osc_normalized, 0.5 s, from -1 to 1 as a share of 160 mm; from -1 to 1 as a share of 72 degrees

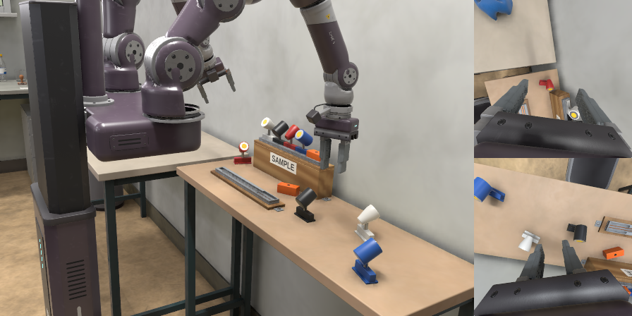R 456 -253 172, -1 -2 -100, -35 94 -2, 37. L 459 366 264, 49 22 -85, 85 -33 41, 94. Base. Camera -289 -1058 507, 48 83 -29, 87 -50 3

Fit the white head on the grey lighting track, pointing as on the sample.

[0.316, -0.132, -0.209, -0.155, 0.147, 0.496, 0.22, -0.078, 0.076, 0.051, -0.166, 0.084, 0.273, -1.00, 0.000, 0.000, 0.000]
